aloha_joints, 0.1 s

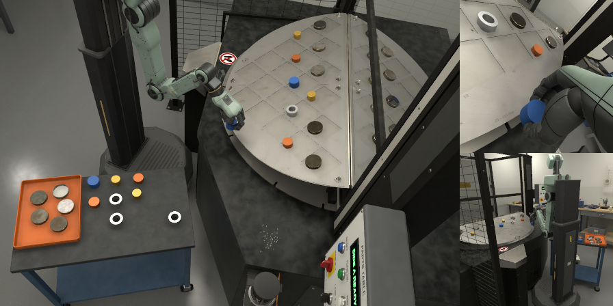R joints 8 3 137 -4 -97 4, 529 -57 952, 9 -3 -100, 97 -23 9, 41, tips 19 25 149, 31 85 150, 8 86 149, -13 51 67. Torso joints 624. Base. Camera 842 -1142 2292, -15 56 -81, 92 39 9
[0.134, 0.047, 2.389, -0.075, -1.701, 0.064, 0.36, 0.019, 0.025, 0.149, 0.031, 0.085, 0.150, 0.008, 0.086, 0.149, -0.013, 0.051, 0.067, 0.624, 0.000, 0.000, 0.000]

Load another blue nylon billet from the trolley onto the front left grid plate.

[-0.006, 0.076, 2.399, -0.127, -1.734, 0.106, 0.23, 0.023, 0.062, 0.137, 0.028, 0.065, 0.145, 0.008, 0.066, 0.142, -0.013, 0.051, 0.067, 0.624, 0.000, 0.000, 0.000]
